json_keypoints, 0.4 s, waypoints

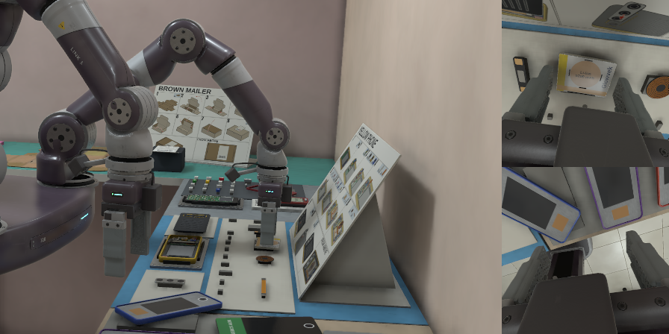R 354 -225 123, 0 0 -100, 0 -100 0, 94. L 496 269 32, 0 0 -100, 8 -100 0, 75. Base. Camera 694 -1142 455, -17 97 -19, 98 18 5
{"right": {"points": [354.2, -224.6, 242.5, 353.9, -167.6, 122.5, 353.9, -281.6, 122.5]}, "left": {"points": [495.9, 269.5, 152.4, 499.7, 222.2, 32.5, 491.7, 316.8, 32.4]}, "base": [0.0, 0.0, 0.000]}

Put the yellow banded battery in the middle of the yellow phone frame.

{"right": {"points": [354.3, -224.6, 242.4, 354.1, -167.6, 122.4, 354.1, -281.6, 122.4]}, "left": {"points": [495.4, 270.6, 141.7, 499.1, 223.2, 21.7, 491.1, 317.8, 21.7]}, "base": [0.0, -0.1, 0.000]}
